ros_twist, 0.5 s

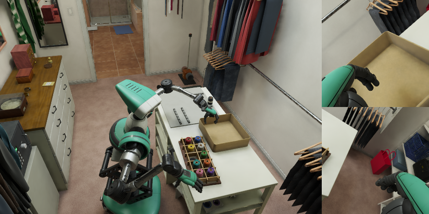R 378 -491 284, 0 0 -100, 100 0 0, 96, tips 15 -12 123, 21 106 124, 4 106 125, -13 107 122, -28 104 102. L 609 165 150, 2 -10 -99, -100 -6 -1, 59, tips 15 -10 124, 24 -84 126, 7 -84 125, -9 -41 65, -22 -39 59. Base. Camera 254 -1175 1293, -1 80 -60, 100 2 0

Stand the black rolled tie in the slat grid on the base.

right_twist: {linear: {x: 0.000, y: 0.000, z: 0.000}, angular: {x: 0.00, y: 0.00, z: 0.00}}
right_gripper: {position: 0.096}
right_thumb: {thumb_x: 0.000, thumb_y: 0.000, thumb_z: 0.000}
right_index: {index_x: 0.000, index_y: 0.000, index_z: 0.000}
right_middle: {middle_x: 0.000, middle_y: 0.000, middle_z: 0.000}
right_ring: {ring_x: 0.000, ring_y: 0.000, ring_z: 0.000}
right_little: {little_x: 0.000, little_y: 0.000, little_z: 0.000}
left_twist: {linear: {x: 0.045, y: 0.237, z: 0.000}, angular: {x: -0.09, y: -0.02, z: 0.56}}
left_gripper: {position: 0.059}
left_thumb: {thumb_x: 0.000, thumb_y: 0.000, thumb_z: 0.000}
left_index: {index_x: 0.000, index_y: 0.000, index_z: 0.000}
left_middle: {middle_x: 0.000, middle_y: 0.000, middle_z: 0.000}
left_ring: {ring_x: 0.000, ring_y: 0.000, ring_z: 0.000}
left_little: {little_x: 0.000, little_y: 0.000, little_z: 0.000}
cmd_vel: {linear: {x: 0.000, y: 0.000}, angular: {z: 0.000}}
